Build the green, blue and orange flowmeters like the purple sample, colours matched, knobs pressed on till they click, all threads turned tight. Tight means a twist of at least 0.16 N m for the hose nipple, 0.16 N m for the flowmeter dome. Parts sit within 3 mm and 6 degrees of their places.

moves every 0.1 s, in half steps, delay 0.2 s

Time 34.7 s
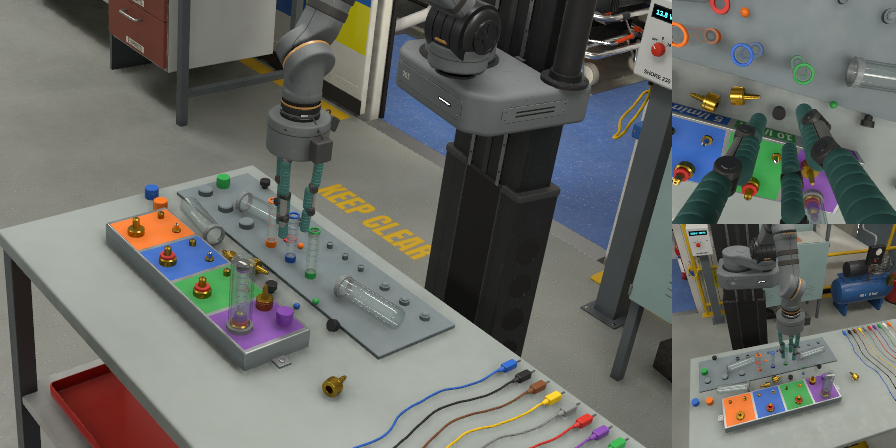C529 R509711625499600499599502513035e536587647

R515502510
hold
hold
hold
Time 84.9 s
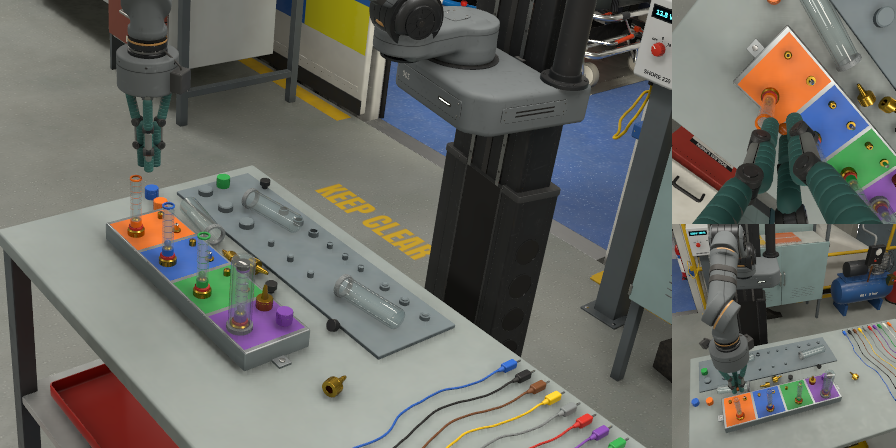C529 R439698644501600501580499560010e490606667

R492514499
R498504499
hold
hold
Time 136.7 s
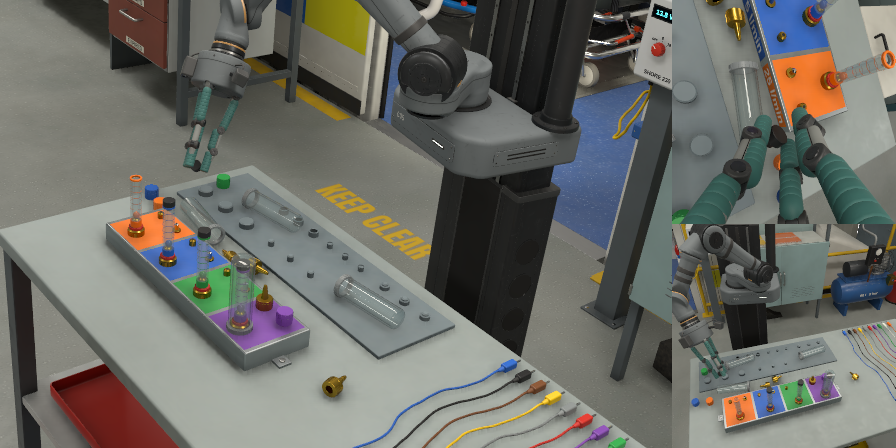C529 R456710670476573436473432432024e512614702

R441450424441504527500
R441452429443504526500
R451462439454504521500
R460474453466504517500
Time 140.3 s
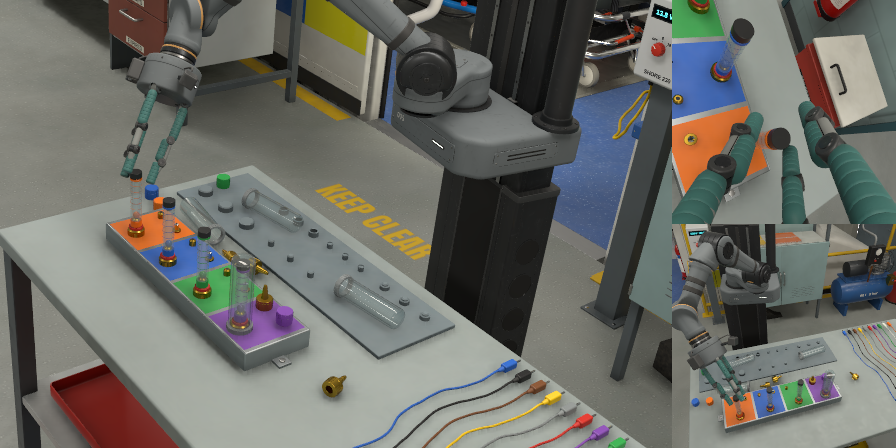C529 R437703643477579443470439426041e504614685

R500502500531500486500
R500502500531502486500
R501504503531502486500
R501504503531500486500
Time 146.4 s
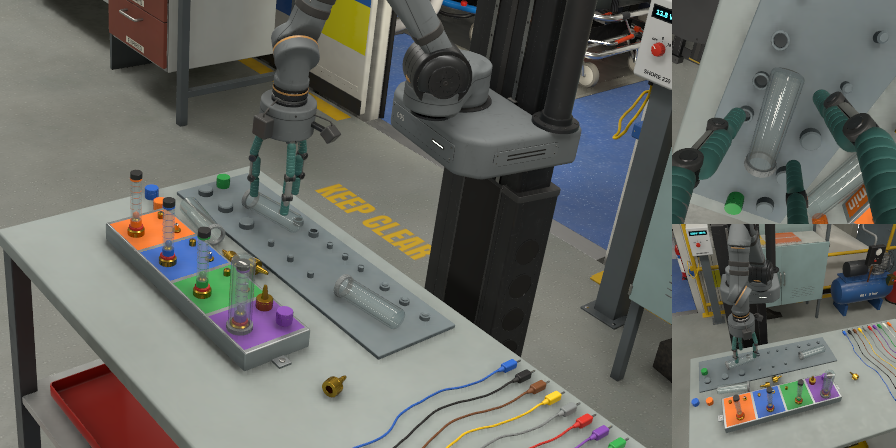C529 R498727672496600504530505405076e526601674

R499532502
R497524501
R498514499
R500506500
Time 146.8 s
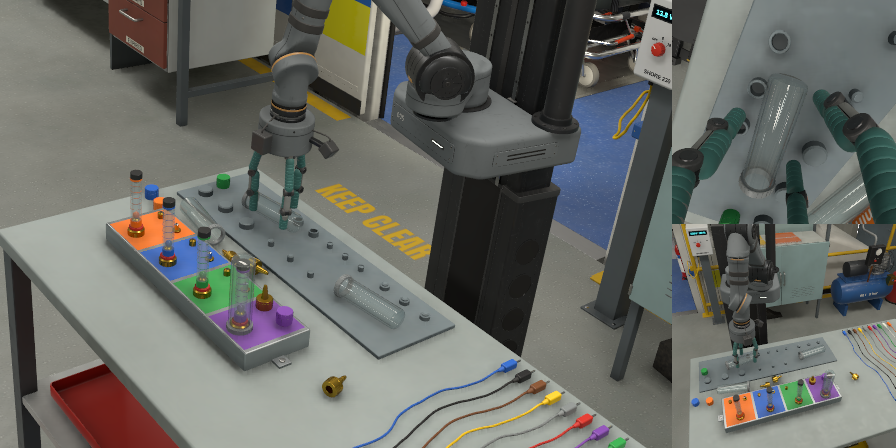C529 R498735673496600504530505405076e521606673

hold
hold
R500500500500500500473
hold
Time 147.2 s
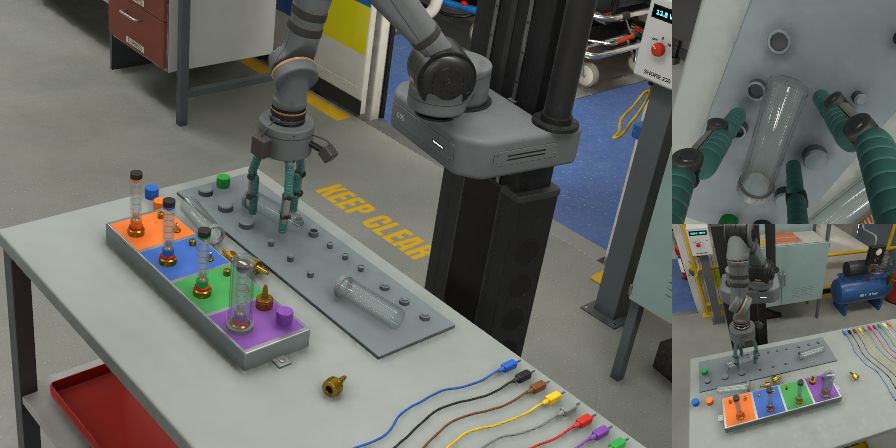C529 R498735673496600504530505405076e520606673

hold
hold
hold
hold
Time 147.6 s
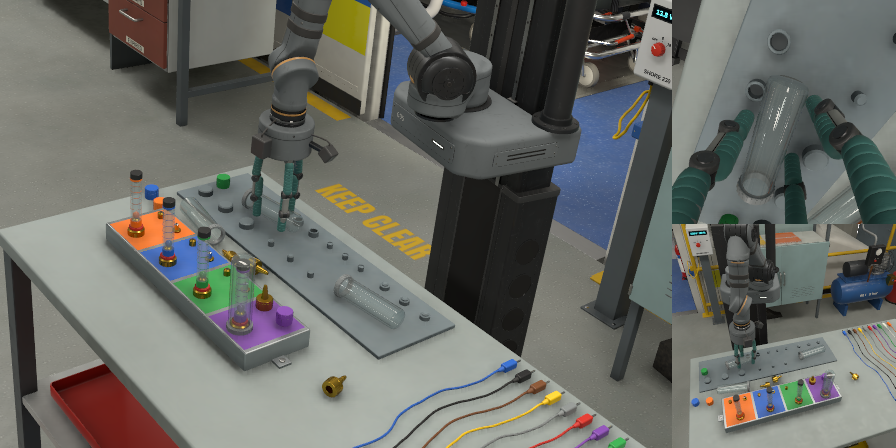C529 R498735673496600504530505405054e520606673

hold
R500500500500500500494
hold
hold
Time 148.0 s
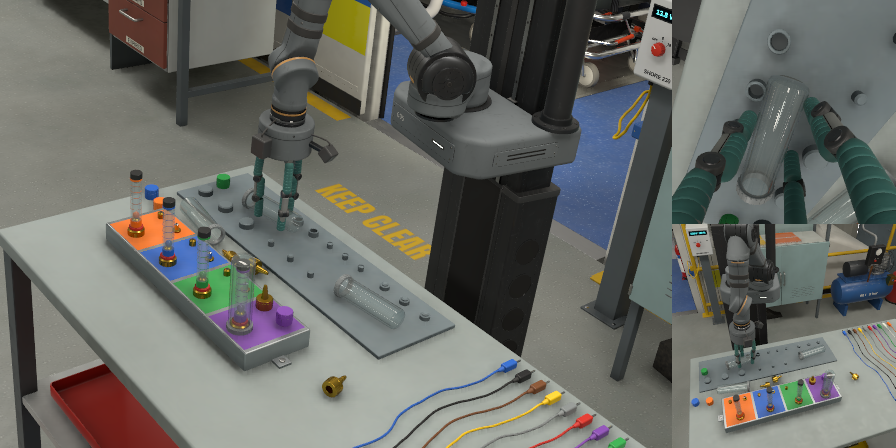C529 R498735673496600504530505405053e520606673

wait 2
R498480499495502496500e499484513
R494458498488504491500e505472527
R476448489476510489500
R455446477463514490500
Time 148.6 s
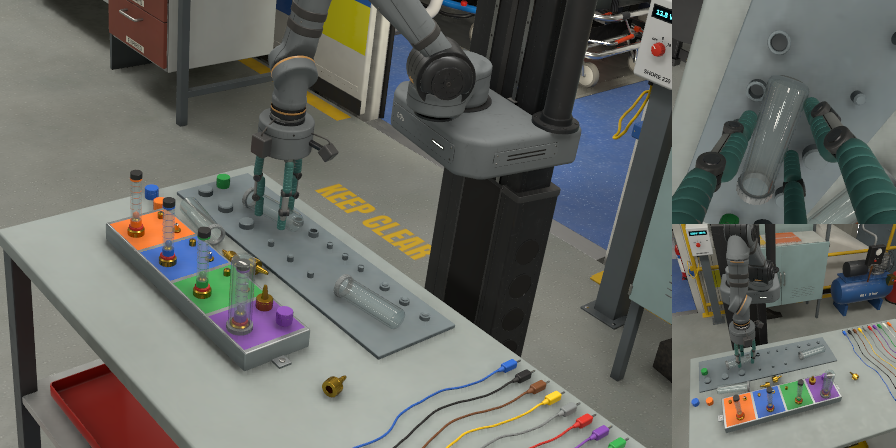C529 R498732673498600502529503404053e521603676

R443448470449516489500
R438446466436518489500
R434444466432518487500
R432442470432516487500
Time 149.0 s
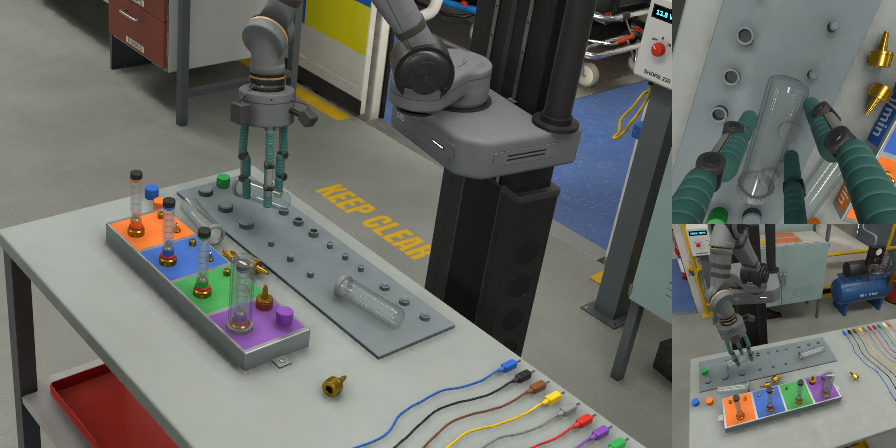C529 R489721668506596473518472406053e515601690

R435442469433516485500
R434442471432516481500
R435442473433514479500
R435440473433512479500
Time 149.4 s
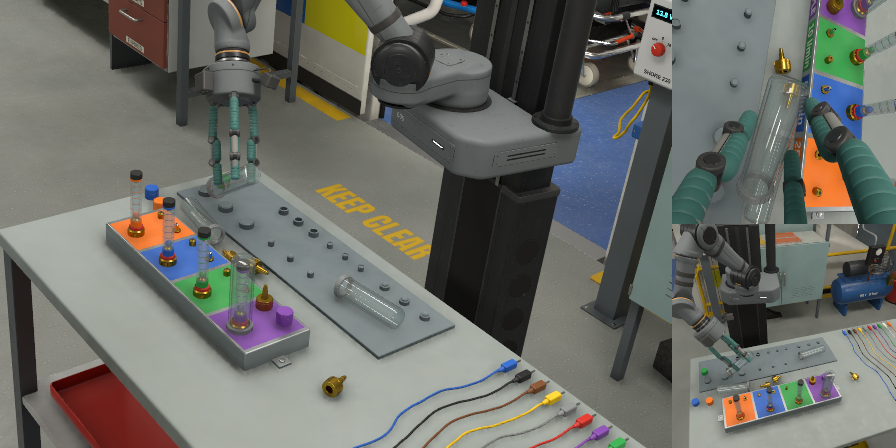C529 R475709661511571430502429429053e498611707

R437440474434510477500
R436438476436510476500
R428436475450508475500
R423434473467506475500
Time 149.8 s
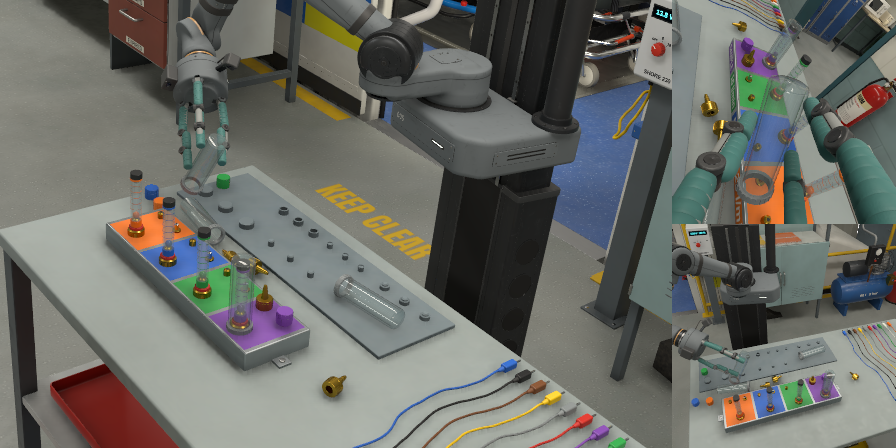C529 R461696655514527405483406470053e481629718

R420432470484504475500
R421436470496504477500
R434456477501504479500
R451480483500504483500
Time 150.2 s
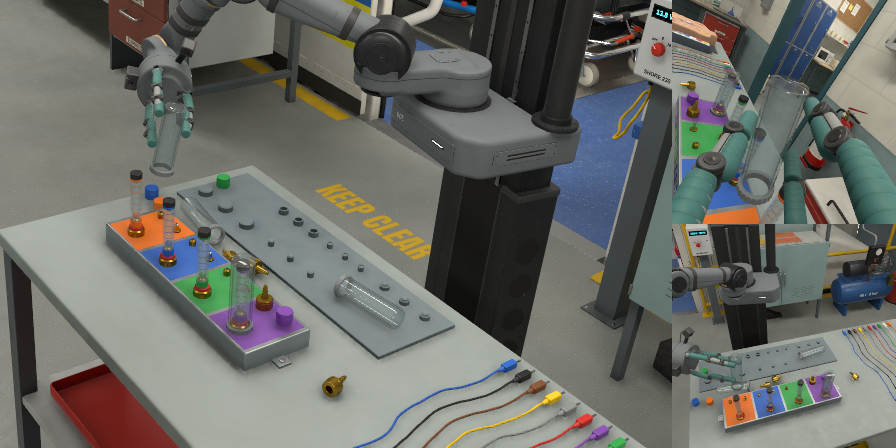C529 R445681648515505401464407490053e475637714

R468506488499504487500
R483526494500504489500
R494520498
hold
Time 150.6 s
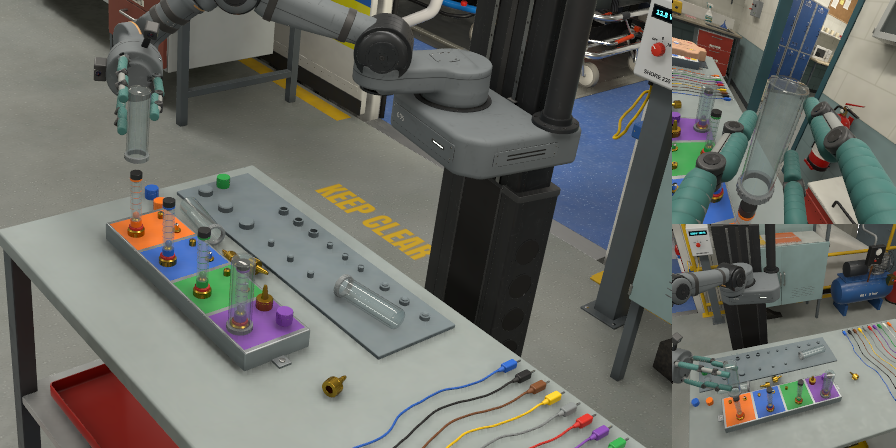C529 R435679645514504401453412490053e473643713

hold
hold
R500502500
hold
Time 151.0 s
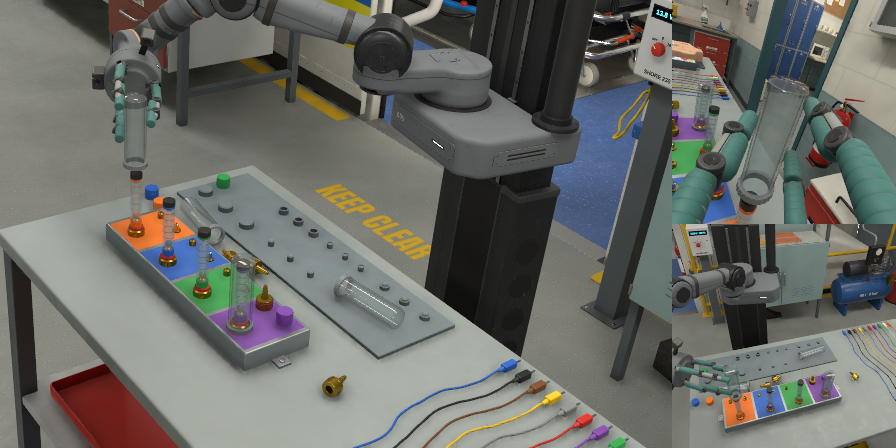C529 R435681645513504401452413490053e473643713

R500502500
hold
hold
hold
R501512503501500498500
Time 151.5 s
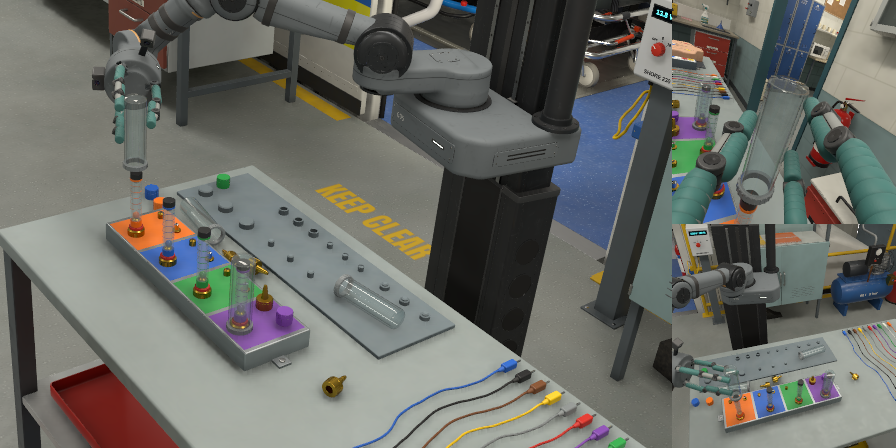C529 R435681645513504401452413490053e473644713

R500528504
R499546502
R500558500
R501564498
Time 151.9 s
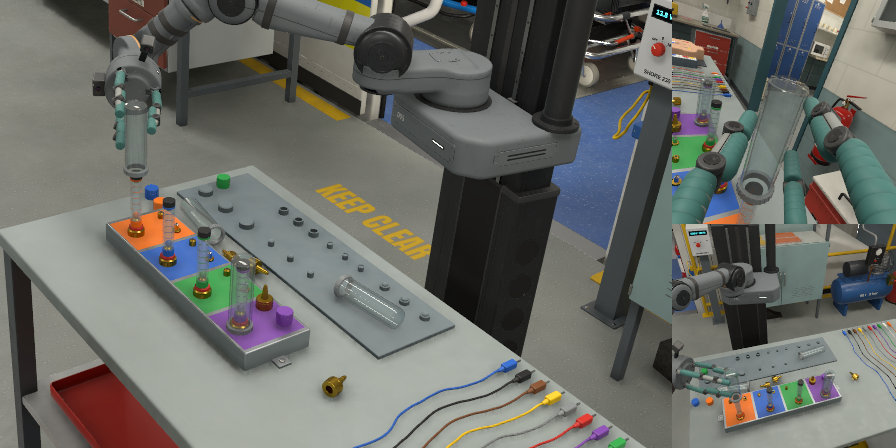C529 R435687645513504401451413489053e472648714

R500566500
R499566502
R500562500
R498552499
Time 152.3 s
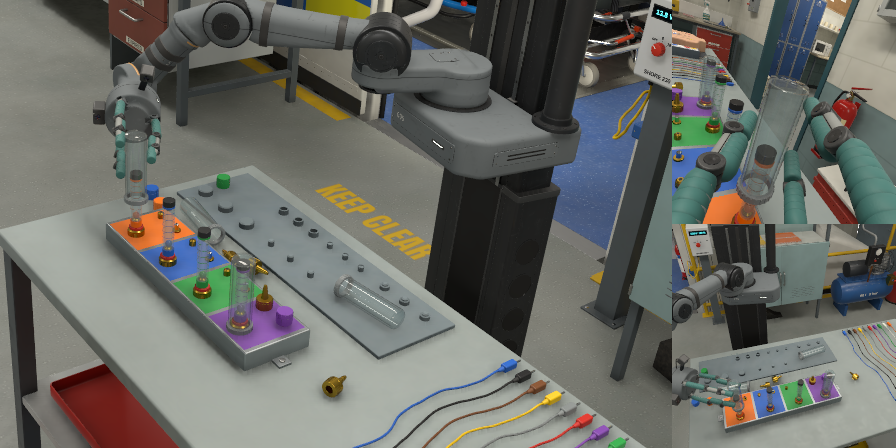C529 R435701645514504401451413490053e470661714

R498538499
R500520500
R500506500
hold
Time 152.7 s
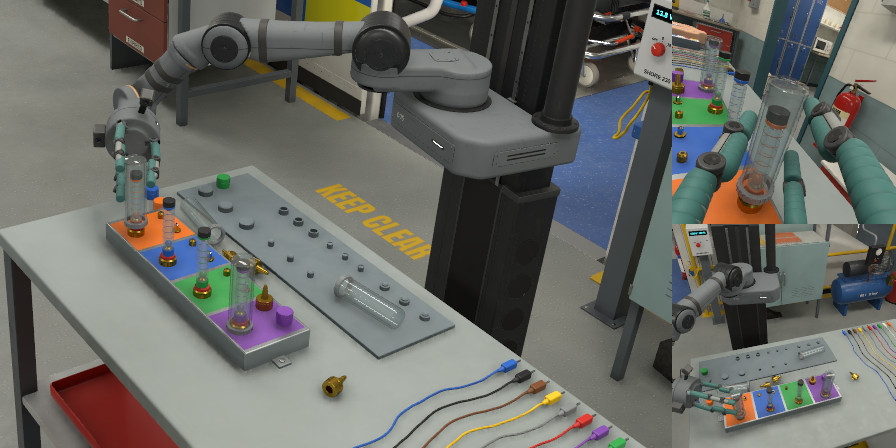C529 R435710645513504401451413490053e470669715

hold
hold
hold
R500498500
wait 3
R501506503
R501512503
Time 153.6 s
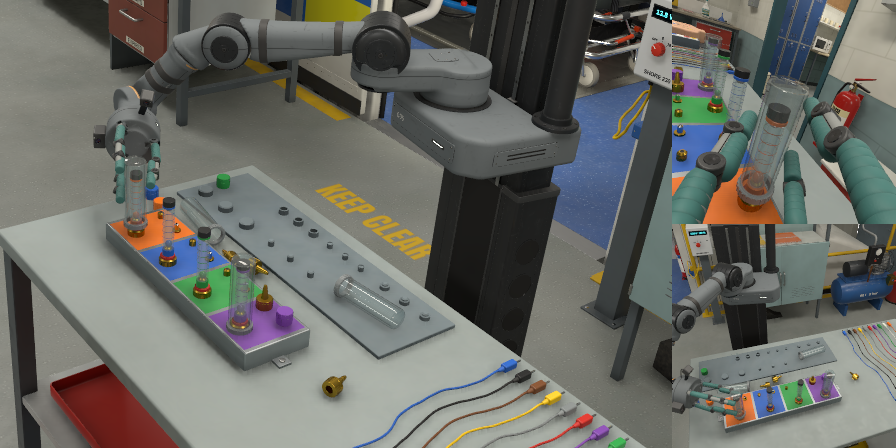C529 R435710645513505401451413490053e470668715

R500516500
R500516500
hold
hold
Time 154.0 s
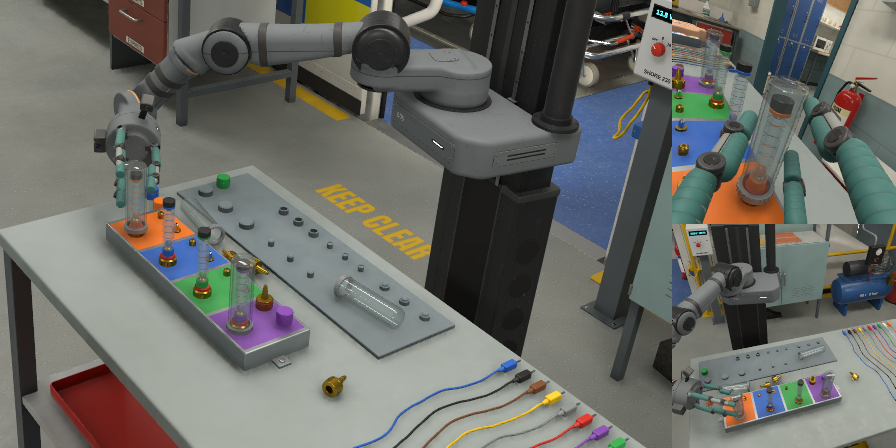C529 R435713645513504401451413490053e470672715

R500502500503500499517
hold
hold
R500500500
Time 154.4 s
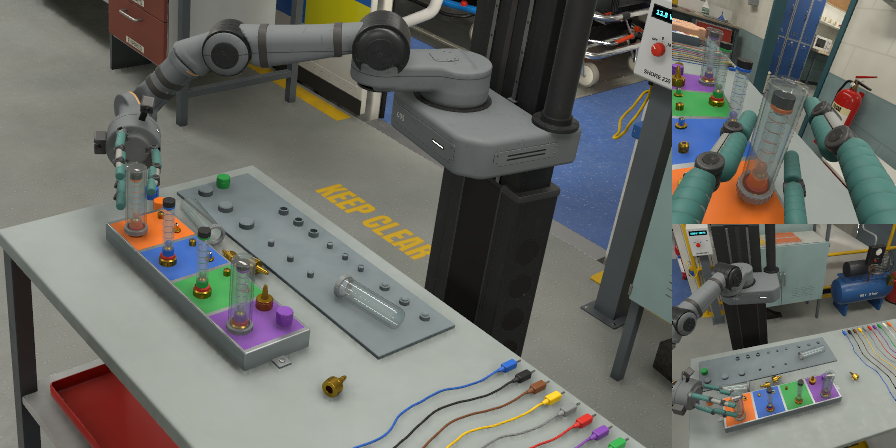C529 R435713645513505401451414489060e470672715

hold
hold
R500500500502500501500
R500496500516500502500
R501494498535500505500
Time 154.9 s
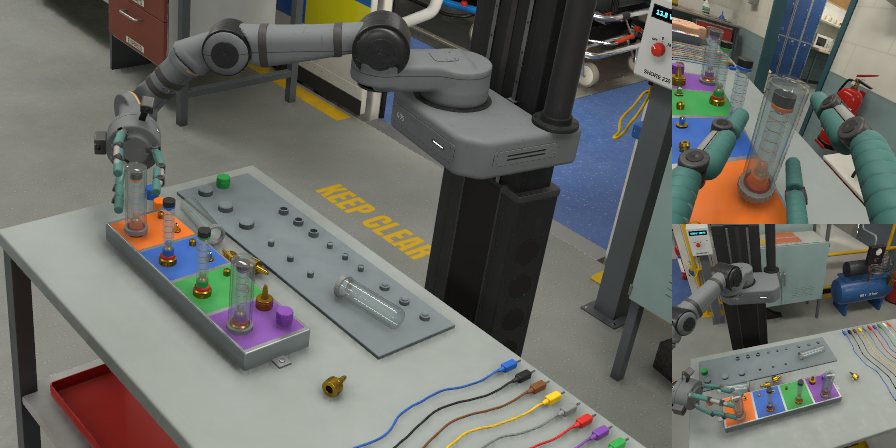C529 R435713645513505401451414489070e470671715

R501490496551500506500
R504490495559498507500
R503490497564498507500
R503490499564500507500
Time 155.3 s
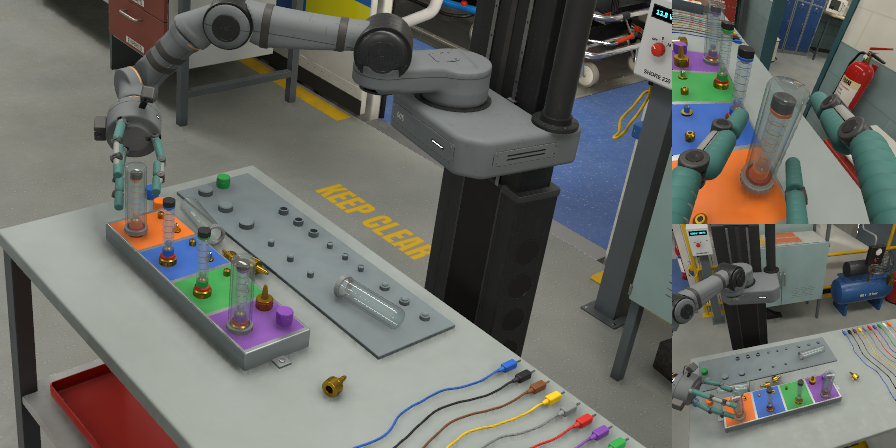C529 R435712645512534407454418464070e473646709

R503490499564500507500
R503492497564498507500
R504492495564498507500
R503494497561500508500
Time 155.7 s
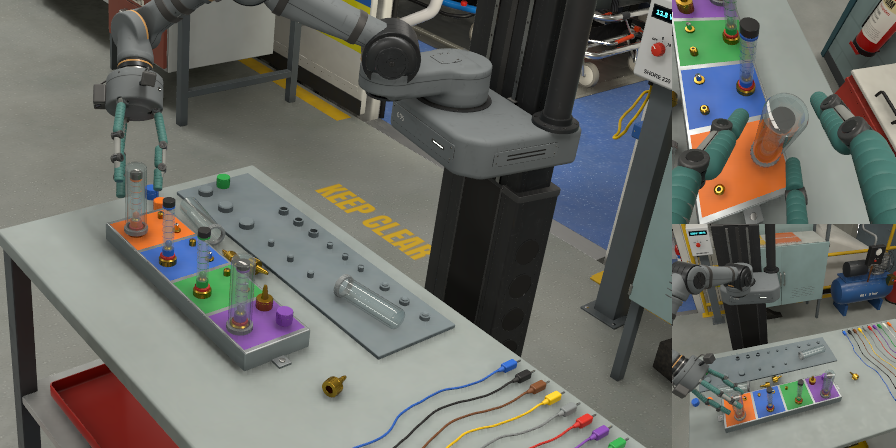C529 R436710645509574433458442430070e483626694

R505494498563500509500
R507492498562500506500
R505494498554500505500
R503498499543500505500
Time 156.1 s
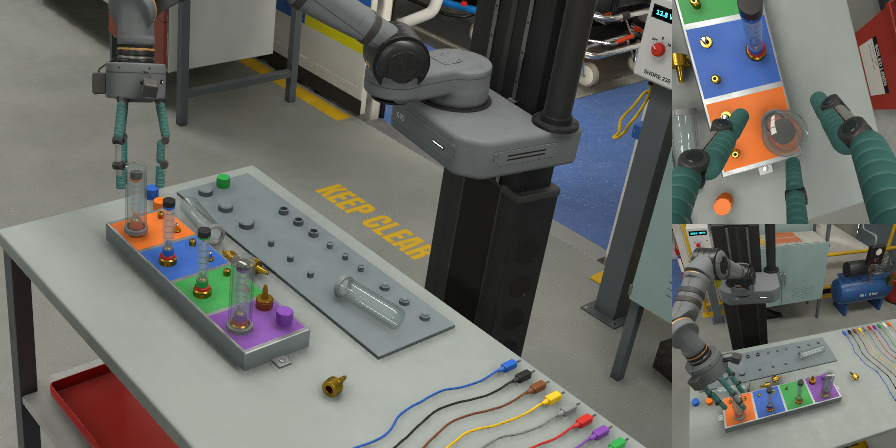C529 R437707644502596474461477411070e490621677

R502498501525500503500
hold
hold
hold
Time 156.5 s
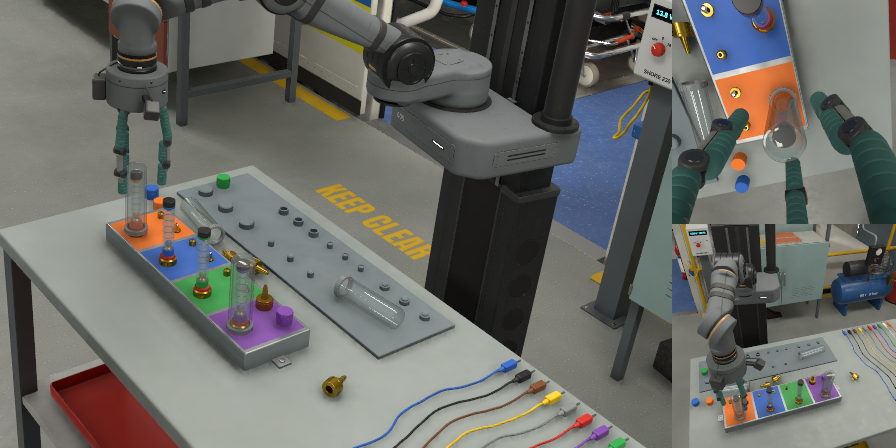C529 R437706644499600499461498408070e492624669

hold
hold
R502502501
R502504501
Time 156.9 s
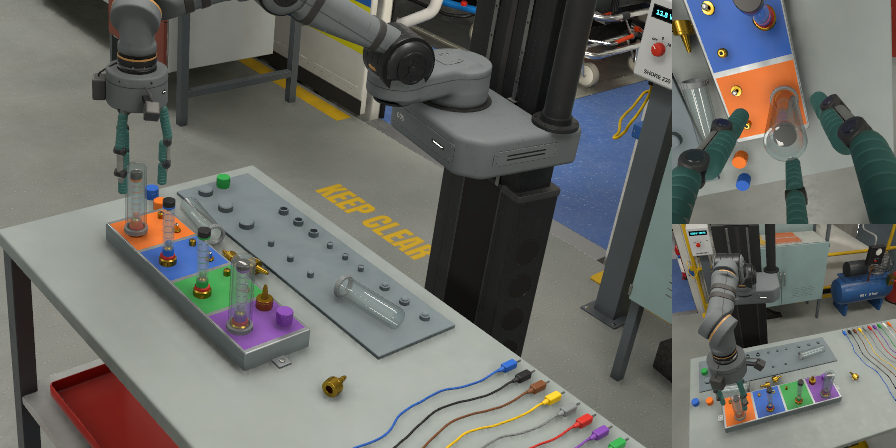C529 R437706644499600499461498408070e491624669

R501502498
hold
hold
hold
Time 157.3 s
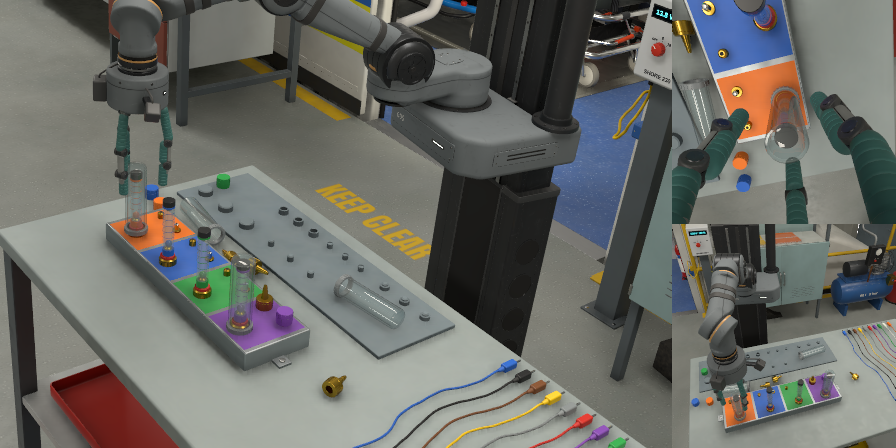C529 R438707644499600499461498408070e492624669

R500500500503500499474
R498502499503498499500
R498502499502488501500
R498500499500480500500
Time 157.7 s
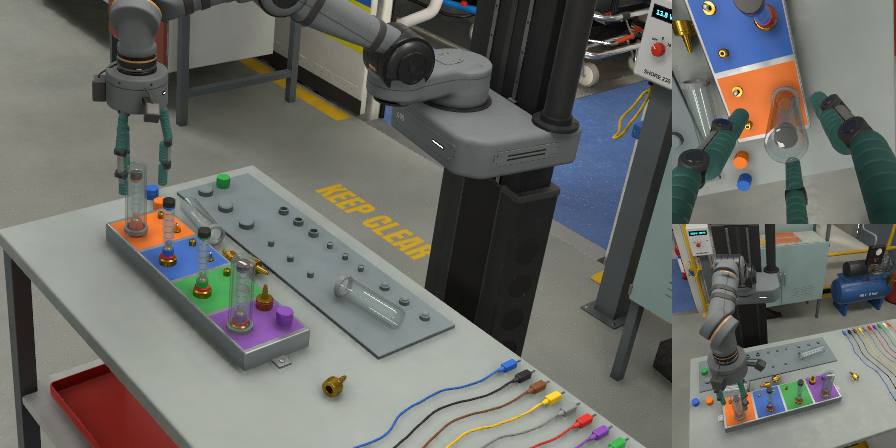C529 R438707644500600500462500408066e491626668

R500498500500482500500
R499500502500490500481
hold
hold
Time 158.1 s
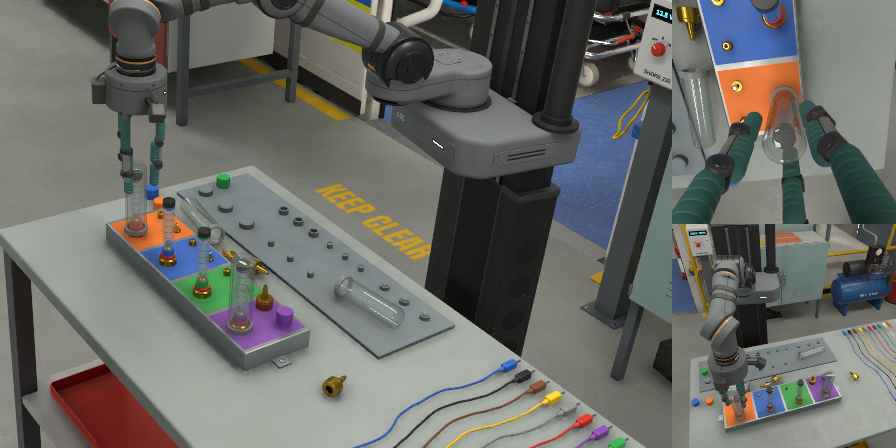C529 R437707644499600500473500404040e491625668

hold
hold
R503500499500500500494
R503500499500508500500
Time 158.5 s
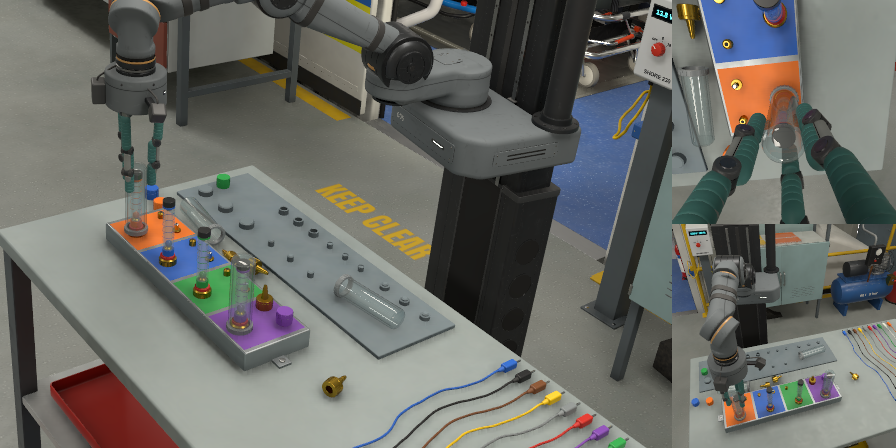C529 R437707644499600500473500404036e491626668

R501500498500548500500
R501500498500590500500
R503500499500608500500e507512488
R501500498500612500500
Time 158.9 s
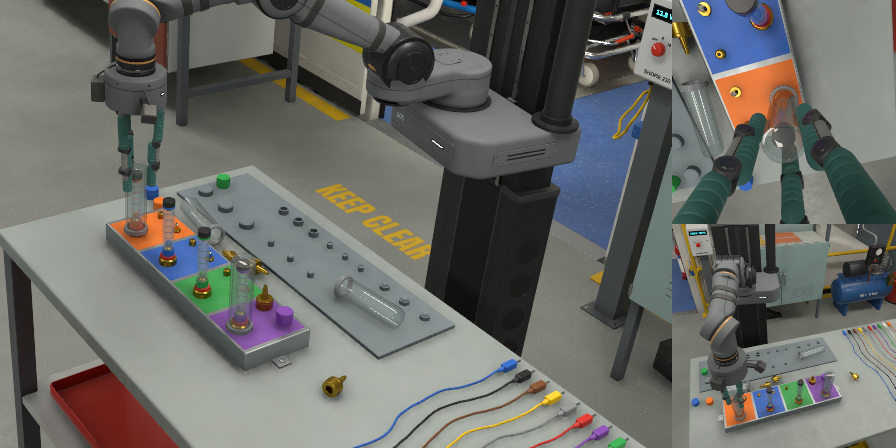C529 R437707644499600500441500419035e491626668

R501500498500612500500
R501500498500614500500
R501500498500614500500
R501500498500612500500
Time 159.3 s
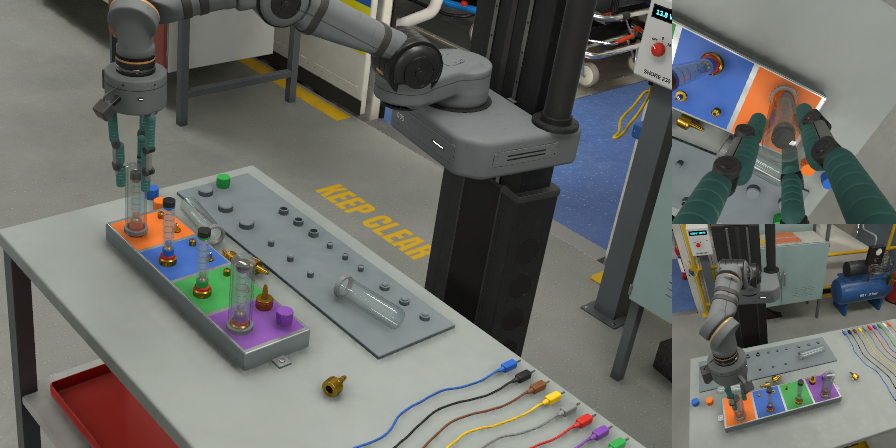C529 R437707644499600500400499493035e492629665

R500500500500612500500
R500500500500612500500
R501500498500612500500
R501500498500604500500
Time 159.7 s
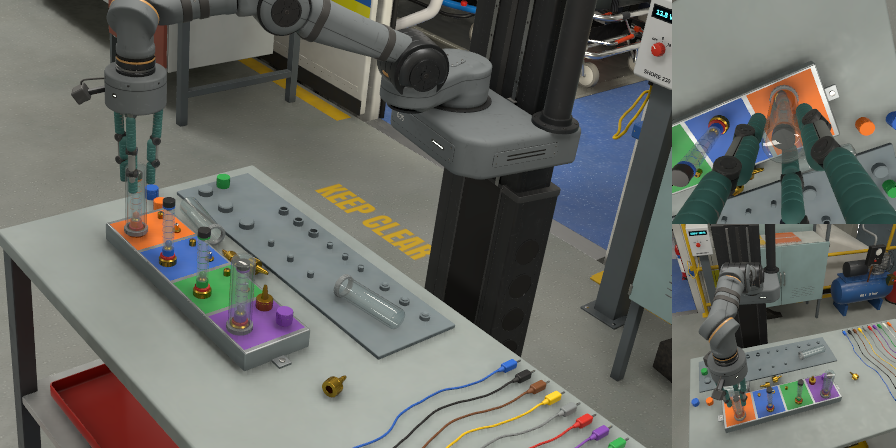C529 R437707644499600500430500571035e493632664

R501500498500566500500
hold
R500500500500504500500
hold
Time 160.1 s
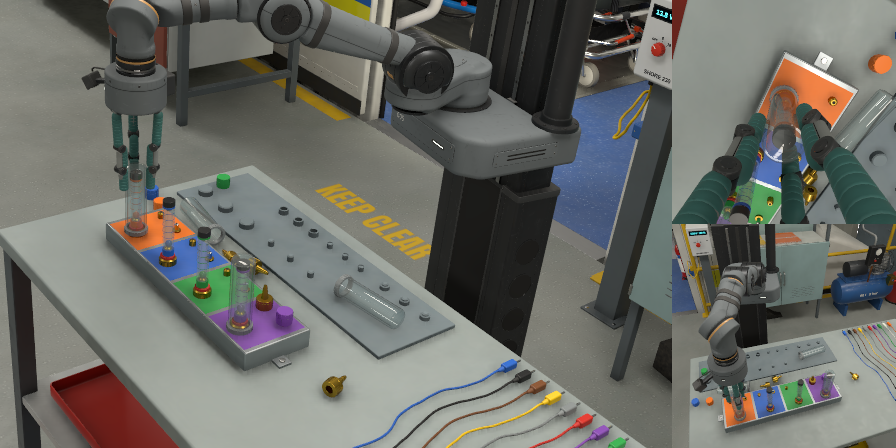C529 R437707644499600500473500596035e493635664

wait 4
R500498500
hold
hold
R500498500500500500510
R500498500500500500508
hold
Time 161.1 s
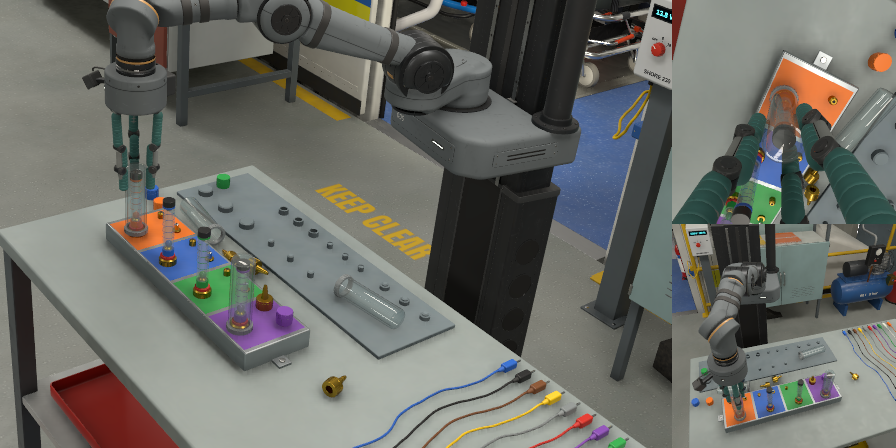C529 R437707644499600500473500596035e493635664

hold
R500500500500474500500
R500500500500428500500e497494501
R500500500500398500500
